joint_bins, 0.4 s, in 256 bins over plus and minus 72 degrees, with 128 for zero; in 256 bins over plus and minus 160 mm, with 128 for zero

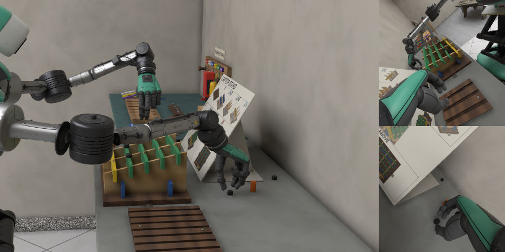R joints 98 29 -83 60 72 -55 20, 747 -156 27, 0 1 -100, 97 24 0, 22, tips 14 28 124, 24 65 126, 6 65 125, -10 40 66, -21 39 60. L joints 91 44 -49 66 104 -104 -68, 586 255 140, 0 0 -100, 9 100 0, 18, tips 15 -31 124, 23 -64 126, 6 -63 125, -10 -40 66, -22 -39 59. Torso joints 147. Base. Camera 227 -1507 531, 28 93 -23, 96 -28 3

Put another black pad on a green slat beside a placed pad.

126 127 127 127 126 130 129 28 129 133 128 128 121 128 129 124 128 128 128 128 128 128 128 128 128 128 128 128 128 128 47 128 128 128 128 128 128 128 128 128 128 128 128 128 128 128 128 128 128 128
